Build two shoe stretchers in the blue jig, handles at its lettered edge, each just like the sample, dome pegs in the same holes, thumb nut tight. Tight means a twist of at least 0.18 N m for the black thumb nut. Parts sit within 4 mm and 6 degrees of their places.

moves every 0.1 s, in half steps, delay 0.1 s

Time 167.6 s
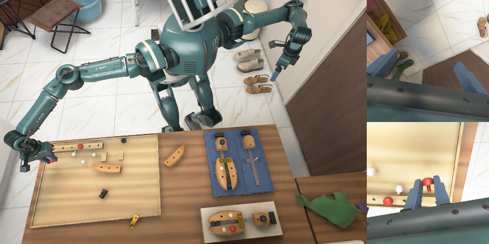C562 R355733318513599491408509462022e386666386 L614695419500600500560500580110e634662489

R575488435471456477500e502520487 Le501500502
R572496438469456478500e506522484
R568508439467460480500e507520479
R565518442468464484500e510514476
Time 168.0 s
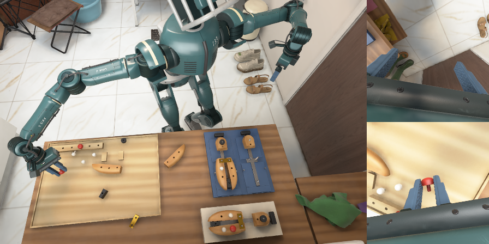C562 R370732305533592477426510433022e387670383 L614695419500600500560500580110e634662489

R558526448474472489500e510516478
R550530457479478491500e511510474
R542532465481482493500e509512474
R535526469484486494500e510504476
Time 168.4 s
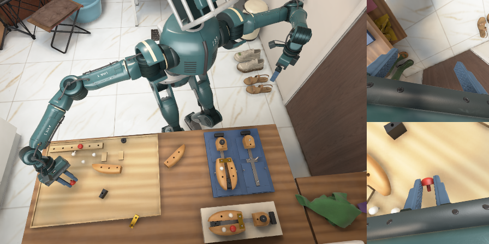C562 R381738295545584469440503420022e390673377 L614694419500600500560500580110e633662489

R520516482491492496500
hold
R500500500
hold
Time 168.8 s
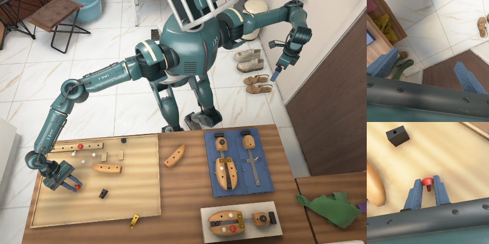C562 R384740293547582467443500418022e391673375 L614694419500600500560500580110e634662489

R500502500
R500508500
R500512500
R499512498
R500510500
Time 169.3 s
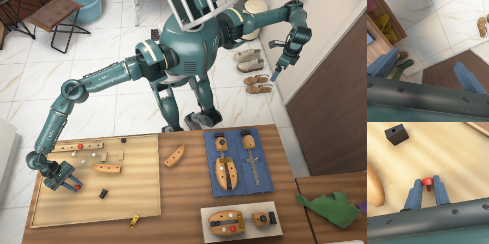C562 R384742293547582468443500418022e391673374 L614695419500600500560500580110e634662489

hold
R500502500500500500515
R500502500500500500513
hold
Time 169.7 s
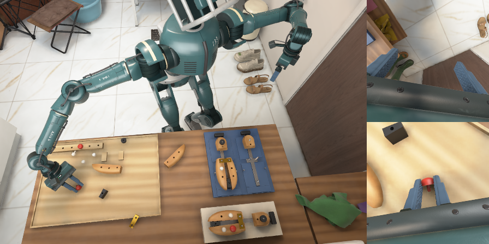C562 R384743293547582468443500418027e391673374 L614695419500600500560500580110e634662489

hold
R500498500501500502500
R498494501507500509500
R499490502513500517500
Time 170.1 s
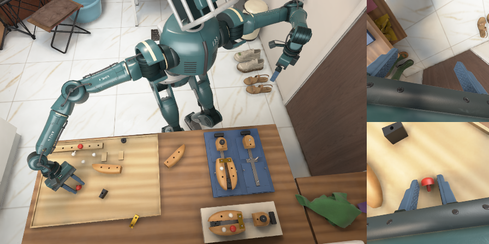C562 R384743293546583468443500418035e391673374 L614695419500600500560500580110e634662489

R499486502518498526500
R498482501521500529500
R498480501521500529500
R496482501521500529500
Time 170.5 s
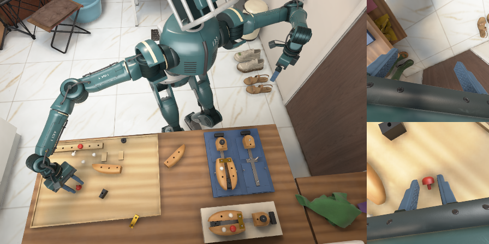C562 R383739293530593479443500418035e391671374 L614695419500600500560500580110e634662489

R496488501521500531500
R502492499521500531500
R505496496521500529500
R505500496521500529500
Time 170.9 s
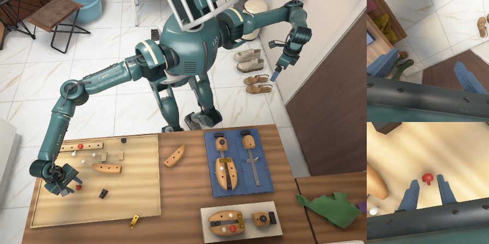C562 R383737293509599494443500418035e394670369 L614695419500600500560500580110e634662489

R503502497523500531500
R505500496523500531500
R505500496521500529500
R505500496521500529500
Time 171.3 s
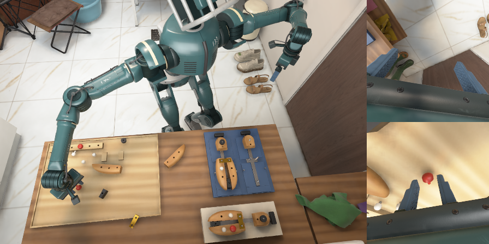C562 R384737293487599510443500418035e399670360 L614695419500600500560500580110e634662489

R503500497521500531500
R505500496521500531500
R505502496521500529500
R503502497521498529500
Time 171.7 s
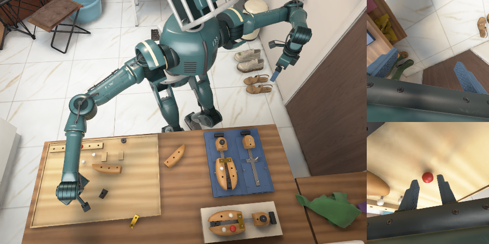C562 R385737292466591524442500418035e408671351 L614695419500600500560500580110e634662489

R504502499521500529500e552504456
R504500499521500529500
R505500496518500526500
R503500497517500522500
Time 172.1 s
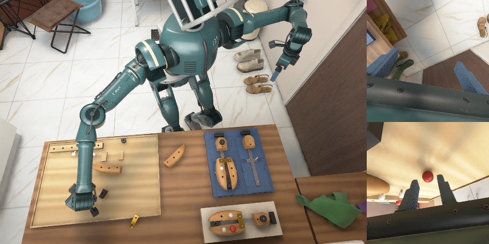C562 R386737292448577537442500418035e419673342 L614695419500600500560500580110e633662489

R501500498510500514500
hold
hold
hold
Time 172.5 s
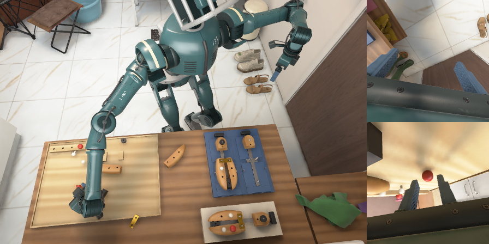C562 R386737291442570541442500418035e423675340 L614695419500600500560500580110e633662489

R491510507
R484518511
R481522514
R484520511
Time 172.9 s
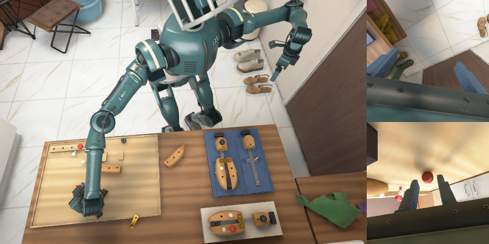C562 R384740293442570541442500418035e422676341 L614694419500600500560500580110e633662489

R488514508
R495506504
hold
hold
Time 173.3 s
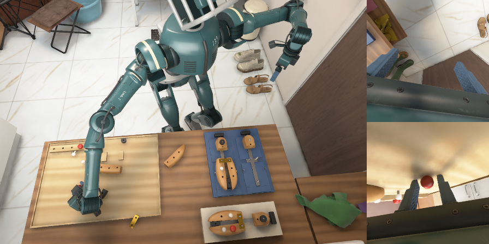C562 R382742294442570541442500418035e421677341 L614694419500600500560500580110e633662489

R500500500
R500500500500500500464
hold
hold
hold
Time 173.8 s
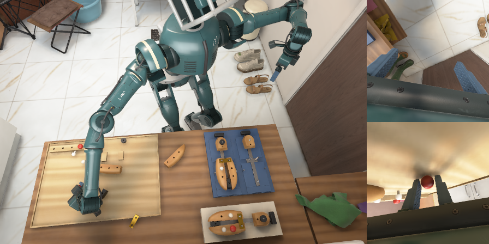C562 R382742294442571541442500418023e421677341 L614695419500600500560500580110e633662489

hold
hold
R505494496497500497500
R512482490493500491500
R514476490489500482500
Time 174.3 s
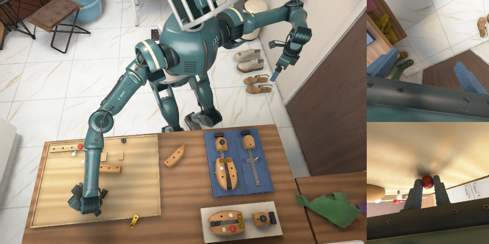C562 R383740293444573539442500418022e420675342 L614695419500600500560500580110e633662489

R507480496483500476500
R500488500479500471500
R499490502479502469500
R501492502478500467500
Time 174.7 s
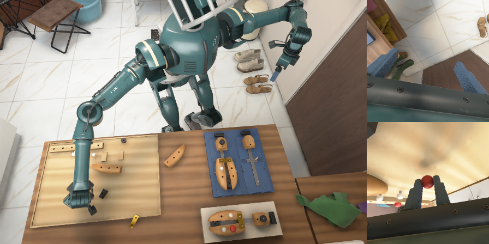C562 R384737293460587529442500418022e409670350 L614694419500600500560500580110e633662489

R500494500476500467500
R498496501477500469500
R500500500479500469500
R500502500478500467500
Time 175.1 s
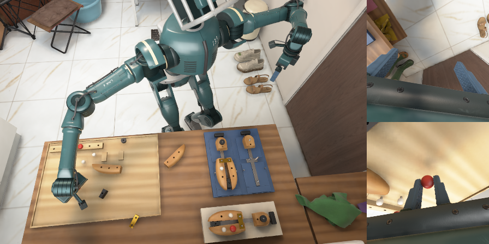C562 R384736293481597513443500418022e400669359 L614695419500600500560500580110e633662489

R500500500476500467500
R500500500477500469500
R500500500479500469500
R500500500479500469500
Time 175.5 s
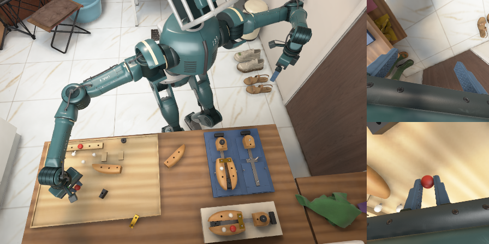C562 R384736293504600497443500418022e395669367 L614695419500600500560500580110e633662489

R498498501476500467500
R498498501476502467500e484508532
R498500501479502469500
R500504500479500469500
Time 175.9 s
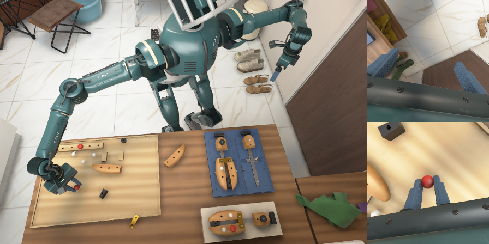C562 R384736293527594481442500418022e391670374 L614695419500600500560500580110e634662489

R500508500477500469500
R500512500476500467500
R501512502478500467500
R500510500479500471500
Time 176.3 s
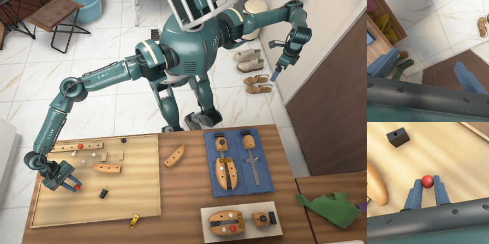C562 R384738293548582467442501418022e390672375 L614694419500600500560500580110e634662489

R500510500480500474500
R500506500486500481500
R499502498493500491500
hold
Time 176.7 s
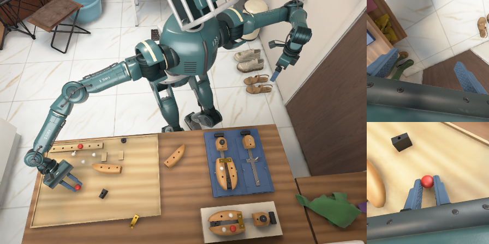C562 R384740293558571460443500418022e392673373 L614694419500600500560500580110e634662489

hold
hold
R500504500
R500510500
R500510500
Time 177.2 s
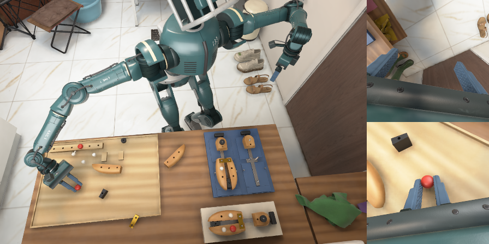C562 R384741293558571460443500418022e392673372 L614695419500600500560500580110e634662489

R500508500
R500504500
R500502500500500500515
R500500500500500500513
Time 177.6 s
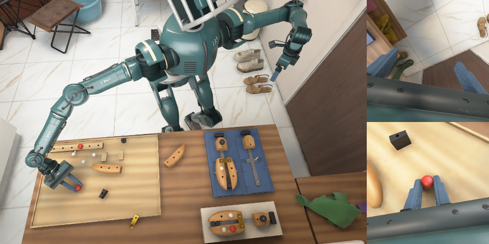C562 R384742293558571459443500418027e392673371 L614695419500600500560500580110e634662489

hold
hold
R500500500501498502500
R501498502501494510500e495492504
R499492502502488522500
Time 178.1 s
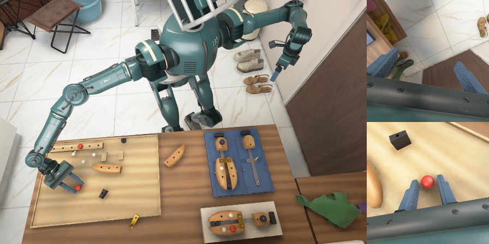C562 R384742293557572460443499418035e392672372 L614694419500600500560500580110e634662489

R495486504504482530500
R492482502506478536500
R495482504507476538500
R495482504507474538500
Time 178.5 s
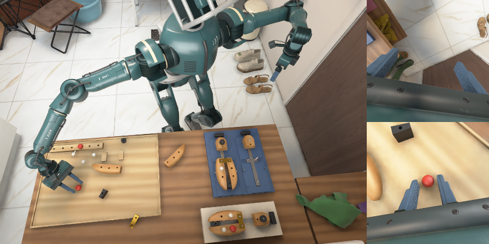C562 R383739293544584469456491411035e390670375 L614695419500600500560500580110e633662489

R496484501510474535500
R499490498512474534500
R504494499512472534500
R504494499513470532500
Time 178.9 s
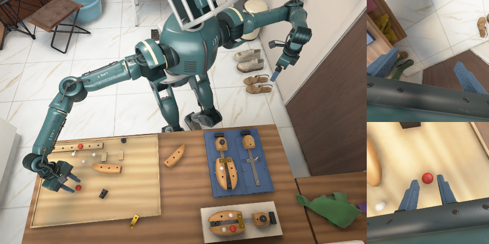C562 R383736293526595482477488404035e391669373 L614695419500600500560500580110e633661489

R503492497515472531500
R505492496517472530500
R503494497515476525500
R502494499512480520500
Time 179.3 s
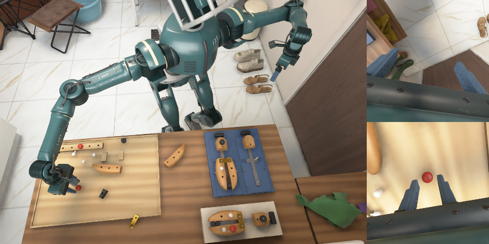C562 R384734293507600496499496400035e394668368 L614695419500600500560500580110e633661489

R500498500507488510500
R502498499503496503500
R500500500
hold
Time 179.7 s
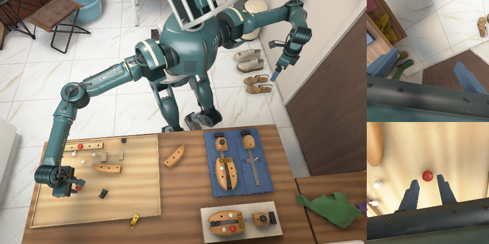C562 R384734293500600500506500400035e395668366 L614695419500600500560500580110e633661489

R500502500
R498516501
R496530501
R498534501
R500530500
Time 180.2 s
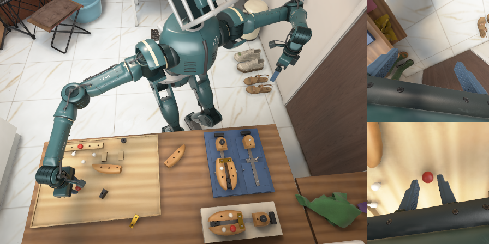C562 R383738293500600500506500400035e396669366 L614695419500600500560500580110e633661489

R500520500
R500510500
hold
hold
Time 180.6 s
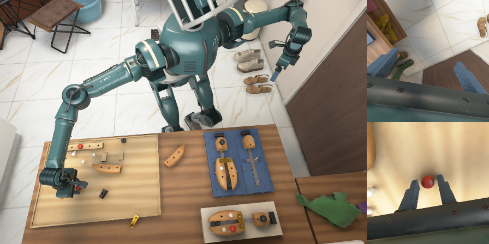C562 R383741293500600500506500400035e396669365 L614694419500600500560500580110e633661489

R500500500500500500464
hold
hold
hold
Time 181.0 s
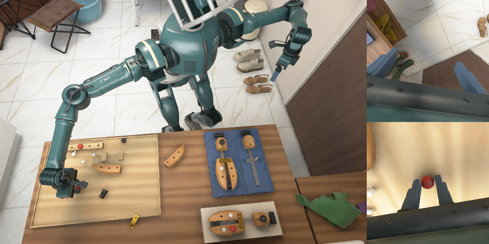C562 R383741293500600500506500400023e396669365 L614695419500600500560500580110e633661489

R500494500
R500468500
R500442500
R500430500
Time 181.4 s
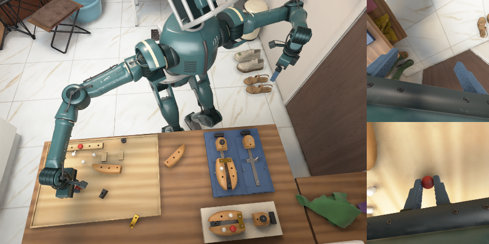C562 R383737293500600500506500400022e395668366 L614695419500600500560500580110e633661489

R500434500
R500460500
R500486500
hold
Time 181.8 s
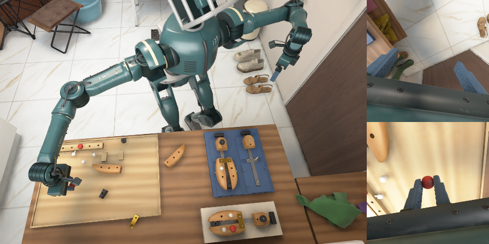C562 R383726293500600500506500400022e395668367 L614695419500600500560500580110e633661489

hold
R513470501500498500500
R532446503500494500500
R573450508500484500500
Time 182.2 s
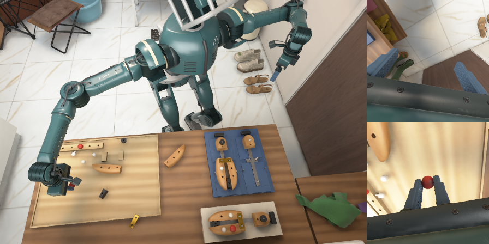C562 R385722293500600500507500400022e394667368 L614694419500600500560500580110e633661489

R609472510500474500500
R629490513500470500500
R634498516502470499500
R635502515501470498500
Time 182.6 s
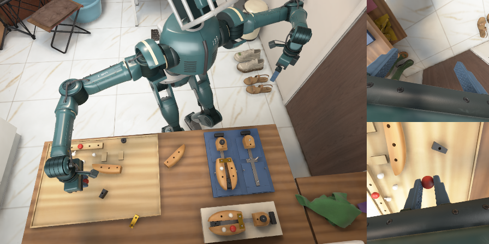C562 R407717296499600499524499403022e393667369 L614695419500600500560500580110e633661489

R637502515501470498500
R635502515501470498500
R635502515502470499500
R635500513502470499500
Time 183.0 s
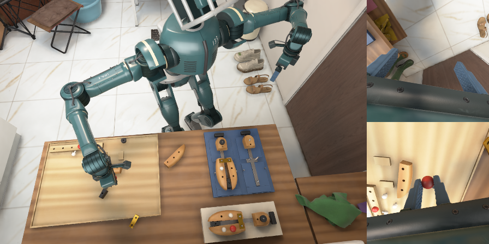C562 R435717299500600500545500411022e398667362 L614695419500600500560500580110e633661489

R635500513501470498500
R635502515499470498500e552498441 Le498500501
R635502515499470498500e560496439
R635498513500470500500e570492438
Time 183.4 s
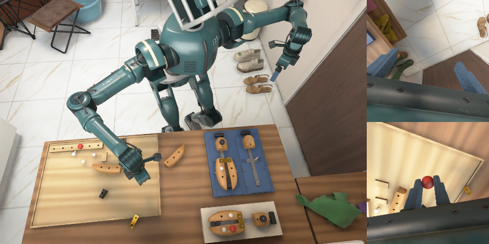C562 R463717302500600500563500422022e409667350 L614695419500600500560500580110e633662489

R633500514502470499500
R633500514500470500500
R633500514499470498500
R633500514499470498500
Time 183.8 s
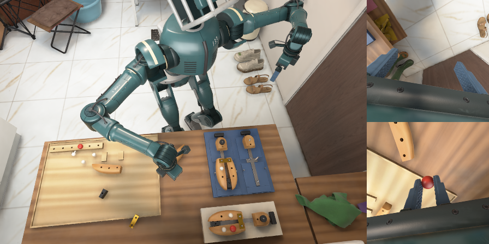C562 R491717305499600500578501438022e427667338 L614694419500600500560500580110e633661489

R633502514499470498500
R634502516499470498500
R634500516499470498500
R633500514500470500500e625492485
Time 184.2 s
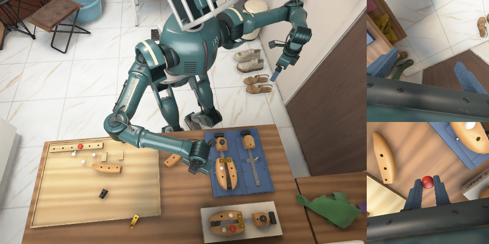C562 R519717309500600500590500456022e450667330 L614694419500600500560500580110e633661489

R632502512500470500500
R632510512499470498500
R622520513499472498500
R584542509498480499500
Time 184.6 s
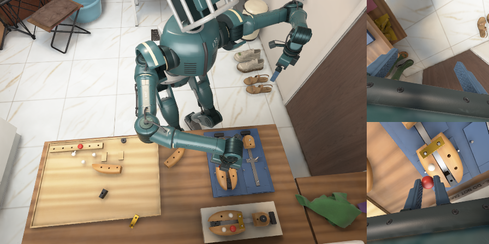C562 R546718312499600501597501477022e477667331 L614694419500600500560500580110e634663488

R543554504498490499500
R513542501
hold
hold
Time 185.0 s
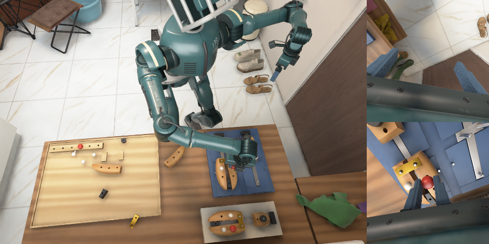C562 R555727313500600500599500484022e483671333 L614694419500600500560500580110e634663488

hold
hold
R498506501
R498512501
R498516499
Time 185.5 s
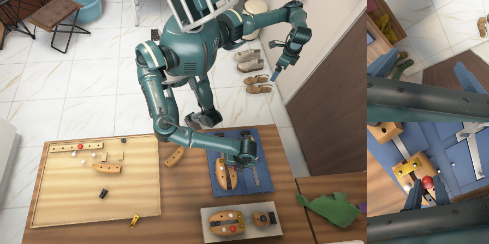C562 R555727313500600500599500483022e482671333 L614694419500600500560500580110e634663488

R498516499
R498520499
R498524501
R500516500
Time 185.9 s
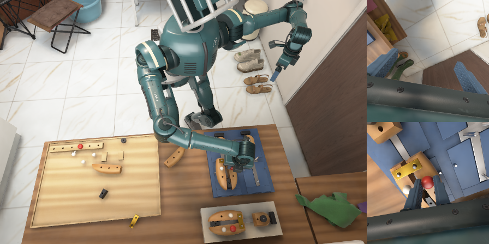C562 R554731313500600500599500483022e482673333 L614694419500600500560500580110e634663488

R500506500
hold
hold
R500504500500500500514
R500504500500500500508
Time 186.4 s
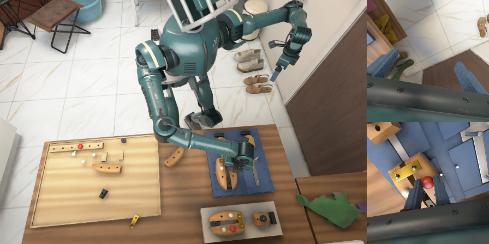C562 R554732313500600500599500483023e482673333 L614694419500600500560500580110e634663488

hold
hold
R500488500
R500456500
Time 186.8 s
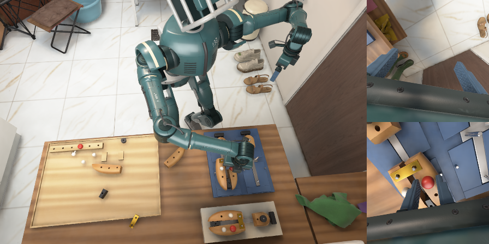C562 R554732313500600500599500483030e482673333 L614695419500600500560500580110e634663488

R475436501502514499493
R431440505504534499500
R392464508508552498500
R375484513510562499500
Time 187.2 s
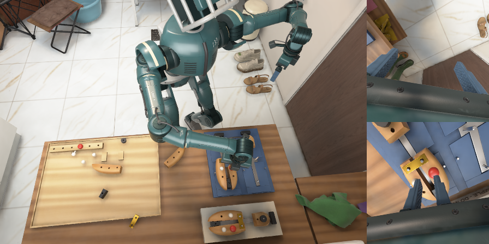C562 R545721313501600501595500468023e468668330 L614695419500600500560500580110e634663488

R369496515511566501500
R367500515511566503500
R366500513512566505500
R366500513512566505500
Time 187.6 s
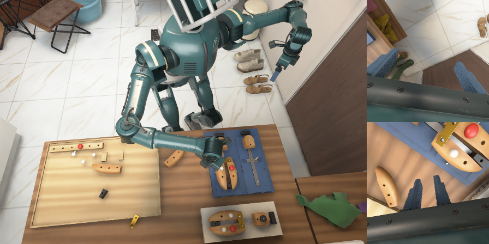C562 R518720316503600507570503429023e441669332 L614694419500600500560500580110e633663488

R366500513512566505500
R366500513512566507500
R366500513513566509500
R368500513513566509500
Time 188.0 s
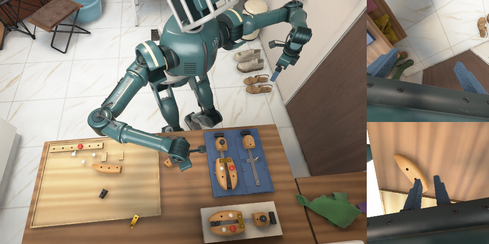C562 R491720318505599513530511405023e417670343 L614694419500600500560500580110e633663488

R366500513513566511500
R368500513513564511500
R368498513513564511500
R368498513512562513500
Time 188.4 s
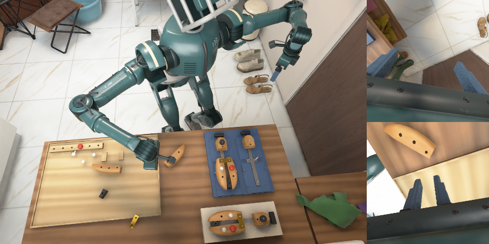C562 R463720321506598520483521404023e400670360 L614695419500600500560500580110e634663488

R368498513513562515500
R368500513513562515500
R368500513515564515500e466502562
R368500513515562516500e474504555
